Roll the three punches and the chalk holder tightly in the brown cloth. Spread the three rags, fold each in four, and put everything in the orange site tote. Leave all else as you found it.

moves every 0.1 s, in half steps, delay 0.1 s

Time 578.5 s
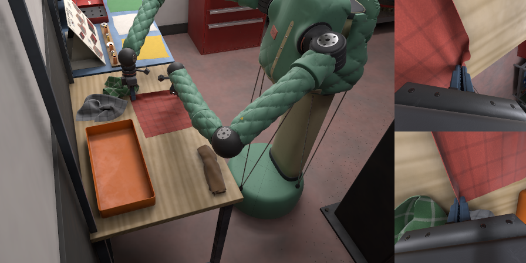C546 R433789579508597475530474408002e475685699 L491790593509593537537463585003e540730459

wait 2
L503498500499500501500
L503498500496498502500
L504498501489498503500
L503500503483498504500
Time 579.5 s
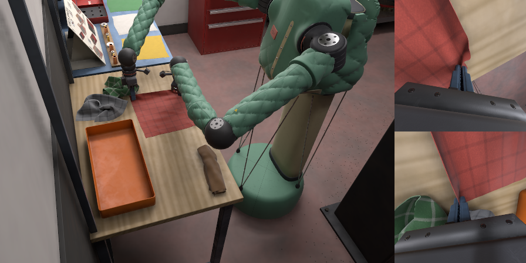C546 R433789579508597475530474408002e475685700 L492791594504598519536480591003e534725465

L504500504475498507500
L504500504473498506500
L503500503476498506500
L504500504479498505500
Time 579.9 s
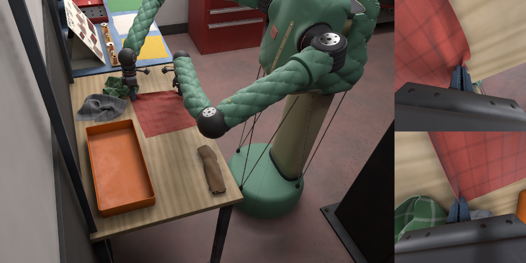C546 R433789579508597475530474408002e475685699 L492791595500600501535499594003e527720473

L504498501486498504500
L504500501490500502500
hold
hold
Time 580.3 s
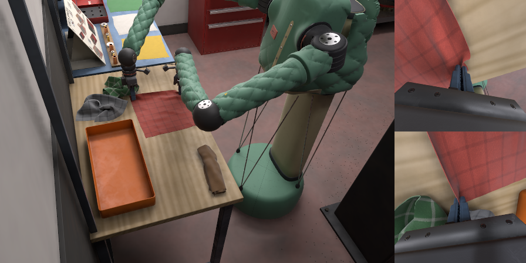C546 R433789579508597475530474408002e475685699 L492791595497600492534509594003e523717479

hold
L503500500500500500512
L504500501
L506500505
L508500510
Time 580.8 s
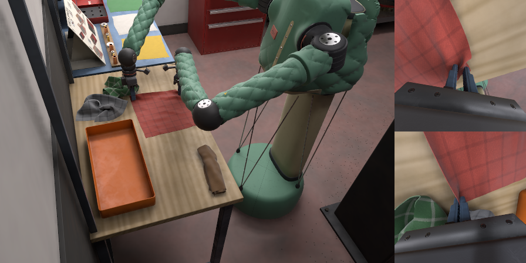C546 R433789579508597475530474408002e475685699 L492791595497600492534509594014e522716479

L506502508
L504502504
L504502501
hold
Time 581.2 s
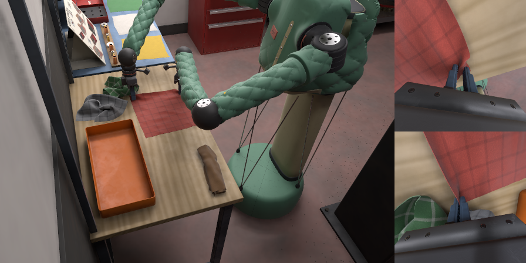C546 R433789579508597475530474408002e475685699 L493791597497600492534509593014e522716480

hold
L503502500501500499512
L506500503
L506500505
L506500508
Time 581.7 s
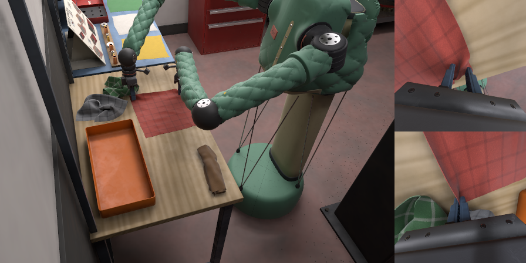C546 R433789579508597475530474408002e475685699 L493791598498600492534508594026e522717481

L506500508
hold
hold
hold
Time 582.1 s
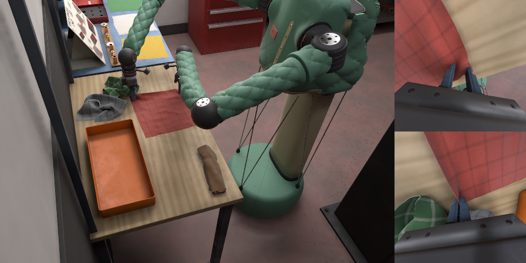C546 R433789579508597475530474408002e475685699 L493791599498600492534508594026e521717482

L504500501500500500512
L506500505
L507500507
L509500508
L507500507
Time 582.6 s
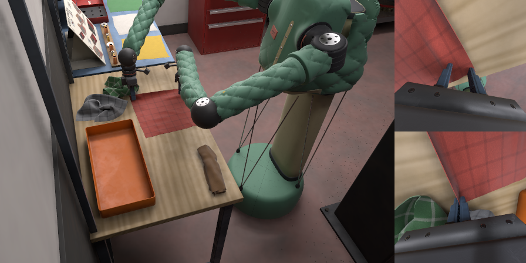C546 R433789579508597475530474408002e475685699 L494791600497600492534509594037e521717483

hold
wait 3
R501498499
R501500501
R500502503
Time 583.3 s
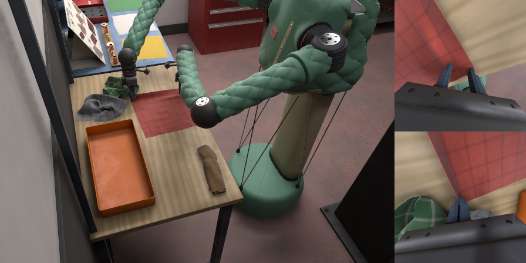C546 R433789579508597475530474408002e475685699 L494791600497600492534509594037e521717483

R499502504
R500502503
R501500501
R501498501
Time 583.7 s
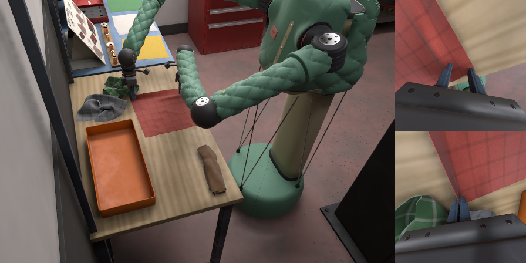C546 R433790580508597475530474408002e475686700 L494791600497600492534509594037e521717483

hold
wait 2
R501498499500500500512
hold
hold
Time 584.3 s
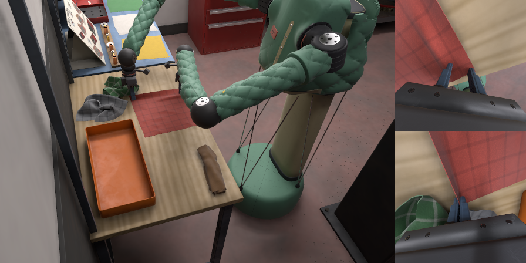C546 R432790580508596475530474408002e475686700 L494791600497600492534509594037e521717483

hold
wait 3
R503498500
R502498504
R500498508
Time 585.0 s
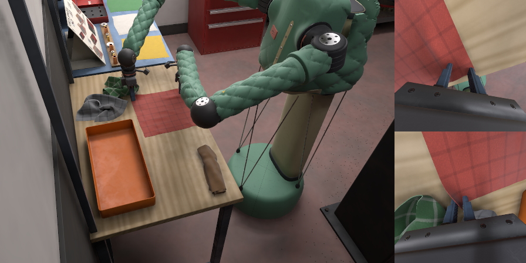C546 R432791580508596475530474408013e475686700 L494791601497600492534509594038e521717483

R499496510
R498496511
R498496511
R498496511
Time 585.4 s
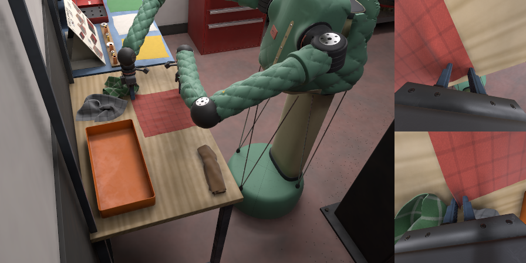C546 R431790583509596475530474408014e476686702 L494791601497600492534509594038e521717483

R499496510
R500496506
hold
R503496500
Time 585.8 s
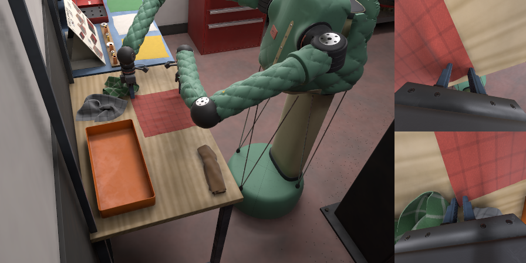C546 R431790584509596475530474408014e477686703 L494791601497600492534508594038e521717483

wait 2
R501494501500500500530 L503492500500500500506
R501488501 L504484498
R503478503 L504470496501494501500
R504470504501502501500e498490496 L504460487501488501500e503494494
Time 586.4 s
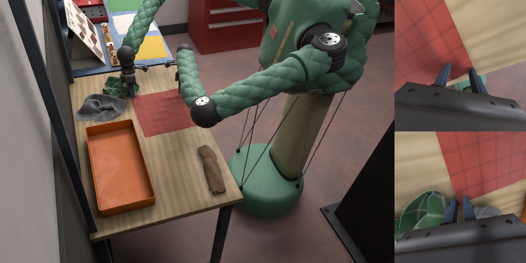C546 R431789585509596475530473408026e477686704 L494789600498600492534509594044e520717483

R506466505501506501500e500486497 L504460474503480500500e510490474
R509464505503510500500 L504468466503472500500e516496464
R512470505504516498500 L502474459504466501500
R514476505505520497500 L505478459504464501500
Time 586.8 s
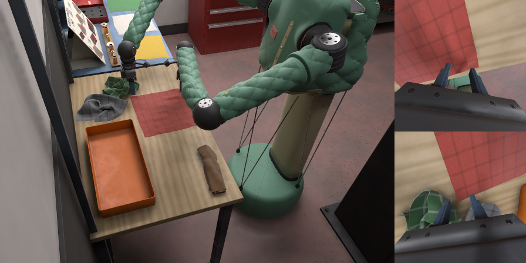C546 R432783586507597476525475406044e478682706 L495782595498600493518507598044e522714478

R519482503505522497500 L503478457503464500500
R519484503505524497500 L505480459503464500500
R521484503505526497500 L502480459504464501500
R521484503508524497500 L504480460504464501500
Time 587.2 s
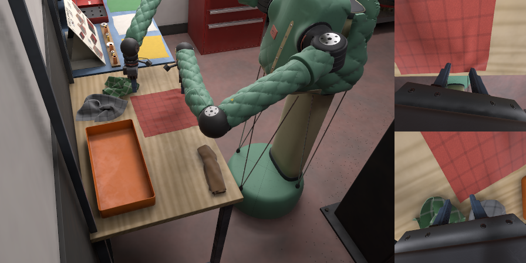C546 R435780587506597478508478403044e478678707 L495778586499600496491504600044e528715469

R521484503508524497500 L505478459503464500500
R520484502505524497500 L503478457503464500500
R519484503505526497500e495488485 L503480457503464500500
R521484503508526497500e495484485 L504484460503464500500
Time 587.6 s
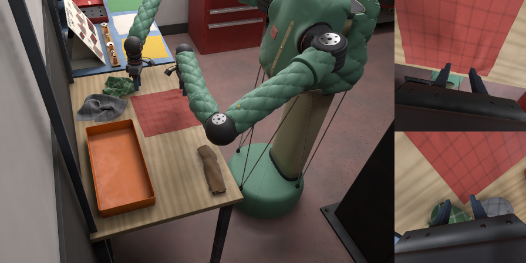C546 R439777588504598482490483402044e479675707 L495774578500600498466501594044e533715460

R523486502508524497500 L499488462503464500500
R521486503505524497500 L498494460501464501500
R521490503504526498500 L497500462500464500500
R523492504504526498500 L497500465500462500500
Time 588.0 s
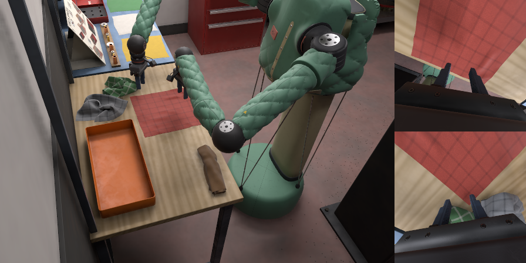C546 R443775589504599486472488405044e479671707 L495772570500600500442500582044e539716453

R521496503506524500500 L497502465500464500500
R523498504506524500500 L497502465500464500500
R523500504504526498500 L497502462500464500500
R522500506504526498500 L497502462500464500500e522500479
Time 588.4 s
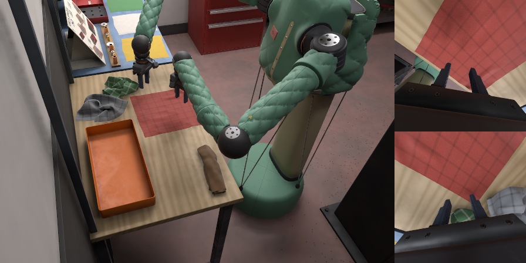C546 R447775590502599489455491411044e479670707 L493773563500600500423500564044e544718448

R524500506506526500500 L495502463500464500500e520500481
R524498503506526500500 L495500463499464501500e520508483
R523500504504526498500 L497502465500464500500e522514485
R523498504503526500500 L498502463500462500500
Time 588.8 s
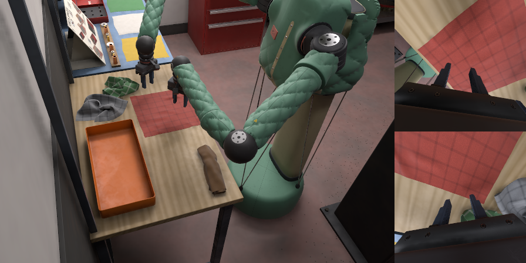C546 R451775591501600492439494421044e479668707 L492774555500600500409500541044e549718444

R524500506504526501500 L498504463500464500500
R526500504506526500500 L497502465500464500500
R524500503504524498500e493498483 L495500463500464500500
R523500504504524498500 L495502463500464500500
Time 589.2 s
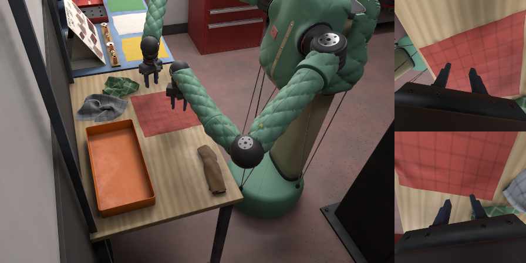C546 R456776592500600495425496434044e479667708 L491775548500600500401500516044e554720440

R523498504506526500500 L497504462499464501500
R523498504506526500500 L497502462499464501500
R523500504503524500500 L497500465500464500500
R523500504503524500500 L497502465500464500500
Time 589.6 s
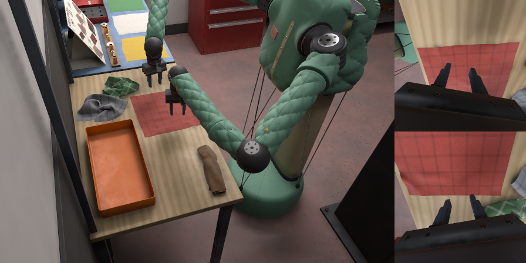C546 R460776593500600498414499449044e479666707 L489776540500600500401500490044e559721436

R520500505503522500500 L495502466500466500500
R516498503503516500500 L497502470500470500500
R511498502503510500500 L499500477500478500500
R507498501503506500500 L501498487500488500500
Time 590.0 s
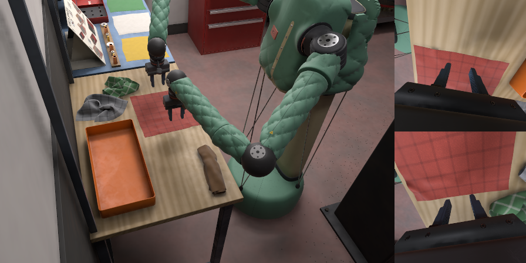C546 R463776594500600500408500461044e479666707 L488777534500600500406500467044e564723433

L501498496500494500500
hold
L503498500
hold
hold
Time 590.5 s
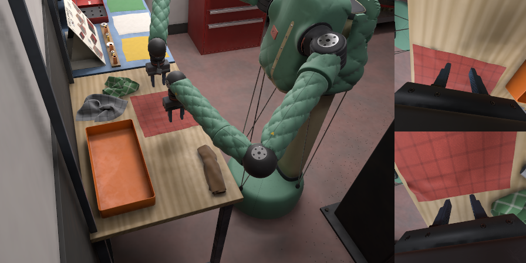C546 R464777594500600501407500463044e479666706 L488777532500600500407500463044e565723433

hold
hold
hold
R503498503 L501496501
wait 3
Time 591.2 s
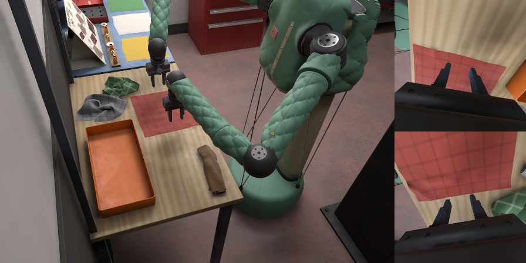C546 R464777594500600501407500463044e479666707 L488777533500600500407500463044e565723433

R501500499 L503502500
R501504499 L501506501e493500505
R503514500500502500500 L500516500
R503524500e491516484 L500522500500502500500
R503532500497502500500e490520481 L500532500
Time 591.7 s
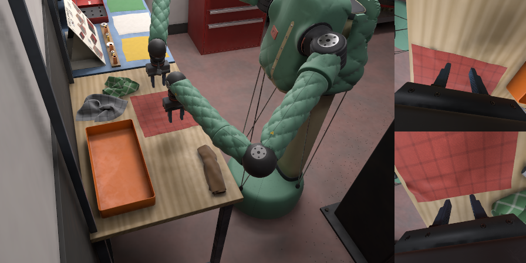C546 R464778594500600501407500463044e479667706 L488779533500600500407500463044e564723433

R503534500e490524481 L497534500501502501500
R506534500500502500500e491528486 L499534499
R504528498500502500500e491526484 L500530500499502501500
R503518500 L501520501
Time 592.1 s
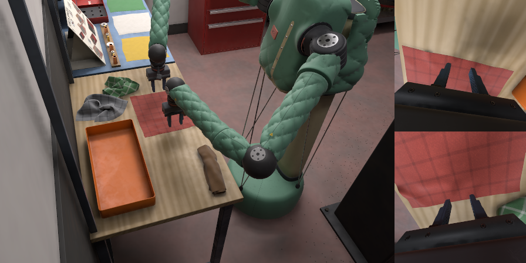C546 R464786594500600500407500464044e478670705 L487786533500600500407500464044e565726433

R501510501 L501510501
hold
hold
hold
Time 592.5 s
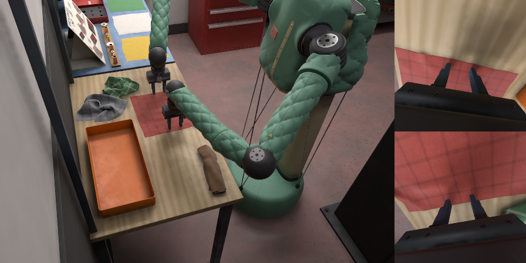C546 R464789594500600500406500465044e478672704 L487789533500600499406500465044e565727434

R503502500 L501502499
R501512499 L501510499
R501516499 L501514501
R503510500 L501508501
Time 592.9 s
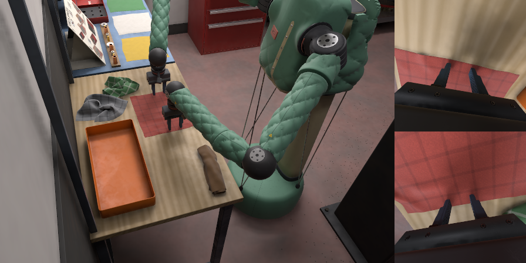C546 R464791594500600500406500465044e477673704 L487791533500600499406500465044e565728434

L503504500
L503504500
hold
hold
R503502500500502500490 L503502500501500501490
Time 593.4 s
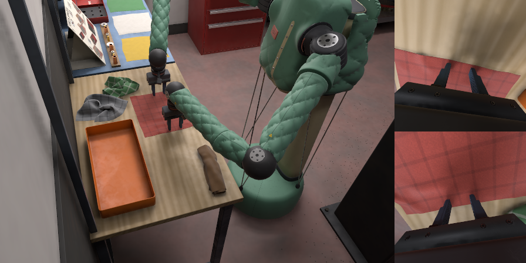C546 R464791594500600500406500465044e477674704 L487791533500600499406500465044e565728434

R503500500500502500490 L503502500501500501490
R503500500500500500490 L503500500500500500490
R501500501500500500492 L500500500500500500493
hold
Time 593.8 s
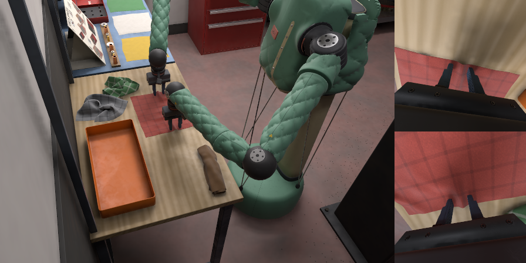C546 R464791594500600500406500465034e477674703 L487791533500600500406500465034e565728434

R504500501 L503502500
R504500501
L503500500
hold
hold
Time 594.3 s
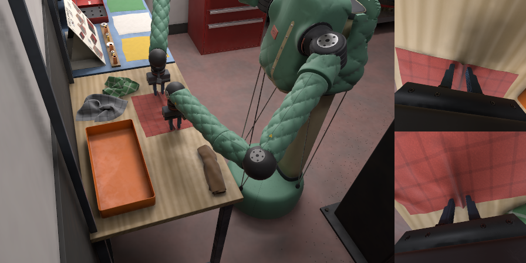C546 R464791594500600500406500466027e477674704 L487791533500600500406500465027e565728434

R504500501500500500503 L503500500500500500503
hold
hold
hold
R503500500500500500497 L503500500500500500497
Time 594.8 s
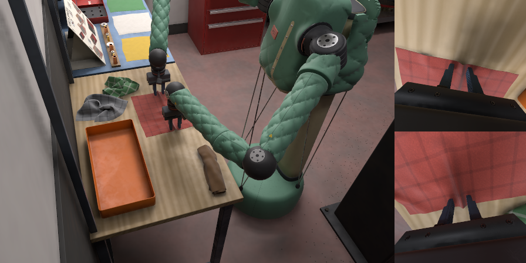C546 R464791594500600499406500465030e477674704 L487791533500600500406500465030e565728434

hold
hold
hold
R503500500500500500490 L501500499500500500490
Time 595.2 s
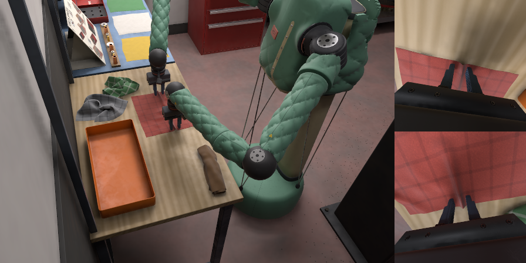C546 R464791594500600499406500465027e477674704 L487791533500600500406500465027e565728434

R503500500500500500490 L501502499500500500490
R501500501500500500497 L503502500500500500496
L503500500
hold
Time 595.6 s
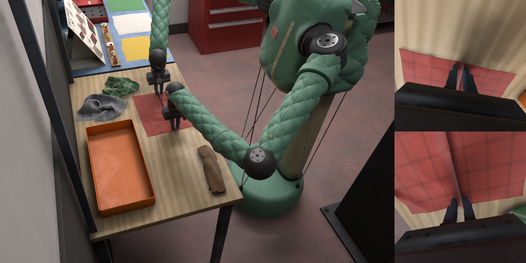C546 R464791594500600499406500465014e477674704 L487791533500600500406500465013e565728434

hold
L501502501
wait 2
R503502500500500500493 L503502500500500500493
R503500500500500500493 L503502500500500500493
R503500500500500500493 L503500500500500500495
hold
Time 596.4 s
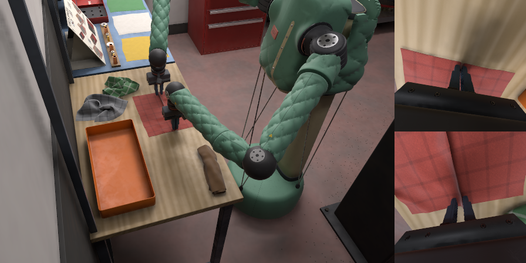C546 R464791594500600499406500465014e477674704 L487791533500600500406500465004e565728434

L503502500
R504500501500500500495
hold
L503500500
hold
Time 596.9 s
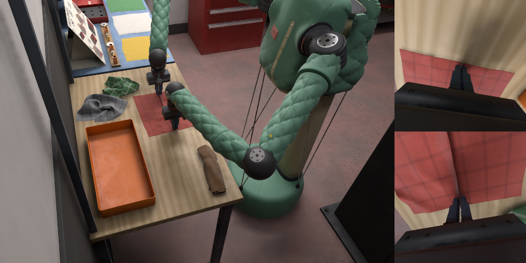C546 R464791594500600499406500465002e477674704 L487791533500600500406500465003e565728434

hold
L503502500
hold
hold
L503500500
hold
hold
L503502500
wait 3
R503502500 L503500500
hold
R503500500
L501502501
hold
hold
L503500500
hold
hold
L503502500
hold
hold
L503500500
hold
hold
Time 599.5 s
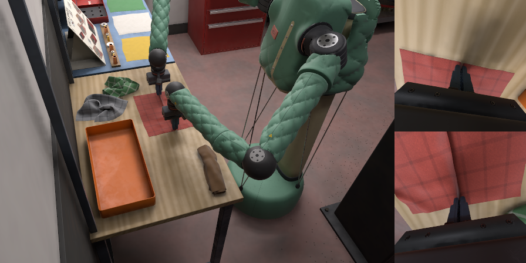C546 R464791594500600499406500465002e477674704 L487791533500600500406500465003e565728434

L503502500
hold
hold
L503500500
hold
hold
L503502500
hold
hold
L503500500
hold
hold
L503502500
hold
hold
L503500500
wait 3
R503494500 L501496499
R503488500 L501490499
R503478500 L501480499
R501470499501500501500 L500470497
R499464499 L498464496501500501500
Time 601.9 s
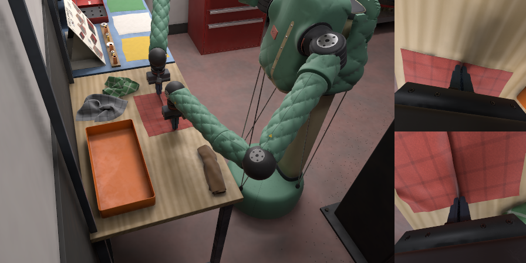C546 R464789594500600499406500465002e478673705 L487790533500600500406500465003e565728434

R498462496 L498460496
R497462495 L497462495
R497462495 L494464495
R494462495500502500500 L493464493
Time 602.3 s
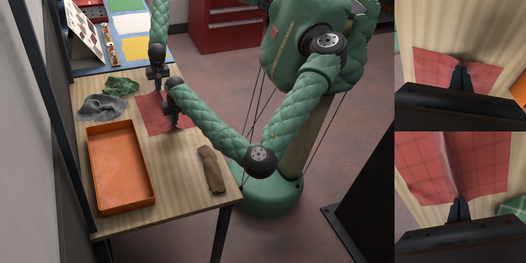C546 R463782593500600500406500465002e478670705 L486782532500600500406500465003e565725433

R494462495e498482490 L491462492
R493464493 L491462492500502500500
R491462492 L491464492
R491464492 L487464491
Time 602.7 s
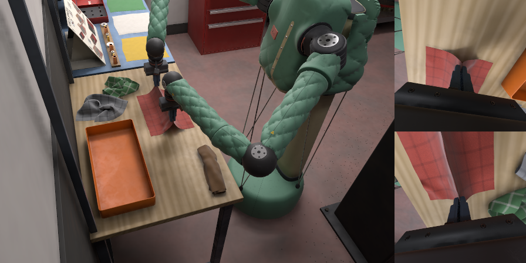C546 R461775592500600500406500466002e479665705 L484775530500600500406500466003e564721432

R490466491500502500500 L487466491
R488466489 L485466489
R490468491 L485468489500502500500
R488470492 L484470491
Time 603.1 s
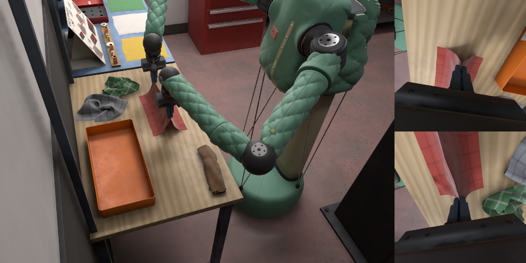C546 R458768590500600500406500467002e479663705 L481768528500600500406500466003e563718432

R487470491500502500500 L484470491e485480505
R485470489 L482470490e485480505
R484470488 L479470487500502500500e486488506
R482472490 L479472487
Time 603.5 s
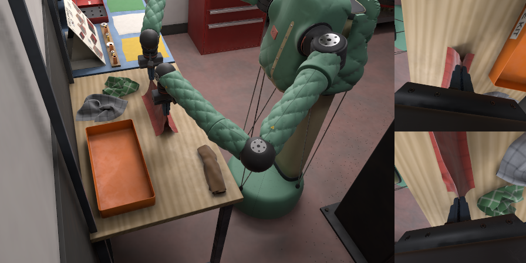C546 R455762588500600500405500468002e479660704 L477763526500600500406500467003e561714432

R482474490500502500500 L479474487
R479474487 L477474487499502501500
R479474487e491492474 L474476487
R481476488501502501500 L475476489
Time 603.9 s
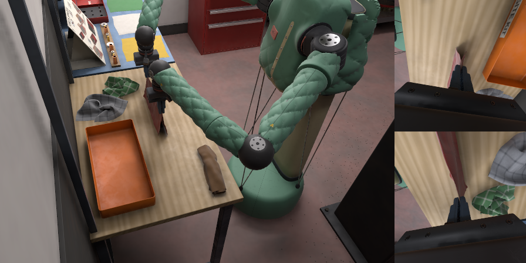C546 R451757586500600500405500469002e479659702 L472757523500600500405500468003e559711433

R481480488 L478478488
R485484492 L484484491
R491490495 L491490495500502500500
L497494497
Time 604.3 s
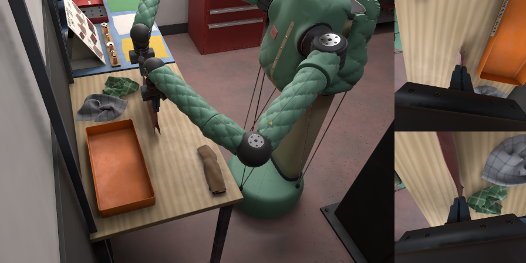C546 R447754584500600501405500469002e478656699 L467754521500600500405500469003e558709434

hold
R503496500
hold
hold
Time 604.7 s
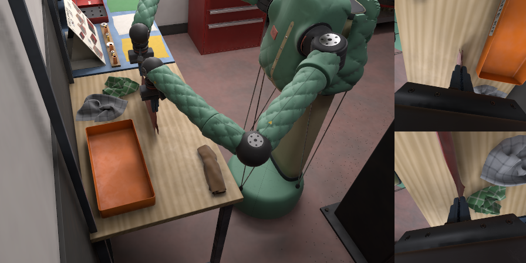C546 R446753583500600501405500469002e478656699 L466753521500600500405500470003e557709434

hold
hold
hold
hold
